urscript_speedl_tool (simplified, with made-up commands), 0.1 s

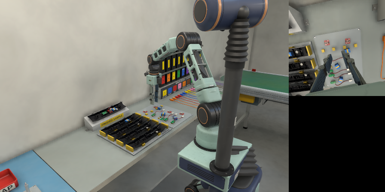R 49 558 1318, -1 100 -1, 60 1 80, 40. Base. Camera 1448, -1 37 93, 100 3 0

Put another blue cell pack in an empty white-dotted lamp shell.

speedl(in_tool([-0.036, 0.165, 0.054, 0.01, -0.01, -0.05]), a=5)
rq_move(181)
set_base([0.000, 0.000, 0.00])
